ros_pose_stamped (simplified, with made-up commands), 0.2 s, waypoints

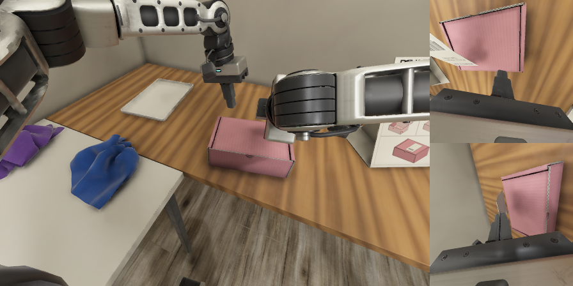R 481 -31 187, 78 2 -62, -62 -2 -78, 0. L 562 82 148, 1 -26 -97, 30 92 -25, 0. Base. Head 14 45. Camera 119 20 431, 69 17 -71, 24 -97 0
right_pose: {position: {x: 0.4806, y: -0.0313, z: 0.1872}, orientation: {x: -0.648, y: 0.625, z: -0.304, w: 0.311}}
right_gripper: {position: 0.0002}
left_pose: {position: {x: 0.5622, y: 0.0820, z: 0.1485}, orientation: {x: 0.147, y: 0.980, z: -0.129, w: 0.027}}
left_gripper: {position: 0.0000}
base: {forward: 0.0000, left: 0.0000, turn_left: 0.000}
head: {pan: 0.245, tilt: 0.786}

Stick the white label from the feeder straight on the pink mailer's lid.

right_pose: {position: {x: 0.4853, y: -0.0126, z: 0.1659}, orientation: {x: -0.627, y: 0.603, z: -0.340, w: 0.357}}
right_gripper: {position: 0.0000}
left_pose: {position: {x: 0.5628, y: 0.0810, z: 0.1483}, orientation: {x: 0.149, y: 0.980, z: -0.129, w: 0.028}}
base: {forward: 0.0004, left: -0.0001, turn_left: 0.000}
head: {pan: 0.253, tilt: 0.782}
